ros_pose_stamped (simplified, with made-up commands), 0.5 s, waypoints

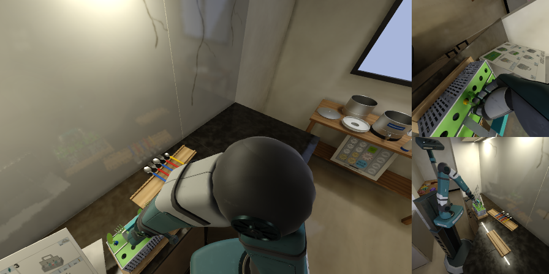R 243 362 160, 56 -6 -82, -42 84 -35, 0, tips 16 39 125, 24 56 126, 6 51 125. Base. Camera 22 165 820, 72 -7 -69, -10 -100 0
pose: {position: {x: 0.2426, y: 0.3623, z: 0.1603}, orientation: {x: -0.261, y: 0.919, z: -0.112, w: 0.274}}
gripper: {position: 0.0000}
thumb: {thumb_x: 0.0162, thumb_y: 0.0386, thumb_z: 0.1248}
index: {index_x: 0.0243, index_y: 0.0556, index_z: 0.1260}
middle: {middle_x: 0.0060, middle_y: 0.0514, middle_z: 0.1252}
base: {forward: 0.0000, left: 0.0000, turn_left: 0.000}

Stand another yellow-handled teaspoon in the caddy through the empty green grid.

pose: {position: {x: 0.2418, y: 0.3632, z: 0.1604}, orientation: {x: -0.262, y: 0.918, z: -0.113, w: 0.274}}
thumb: {thumb_x: 0.0153, thumb_y: 0.0497, thumb_z: 0.1208}
index: {index_x: 0.0219, index_y: 0.0473, index_z: 0.1228}
middle: {middle_x: 0.0060, middle_y: 0.0508, middle_z: 0.1251}
base: {forward: 0.0001, left: 0.0000, turn_left: 0.000}
